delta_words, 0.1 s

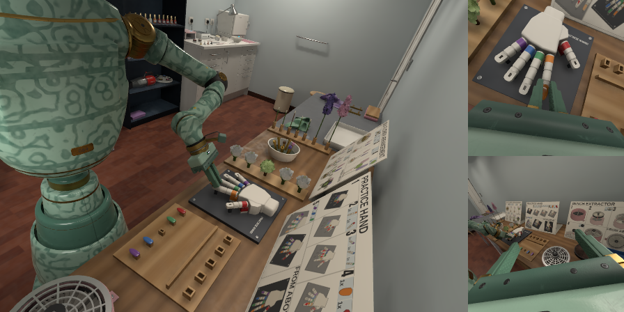R -405 211 183, 97 20 13, 14 -5 -99, 110. L 34 508 636, 57 80 -18, -32 1 -95, 13. Base. Camera 572, 9 53 84, 98 -18 0

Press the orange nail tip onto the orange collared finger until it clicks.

R right 1 L down 9 away 1 tipaway 0 close 13 B500500500
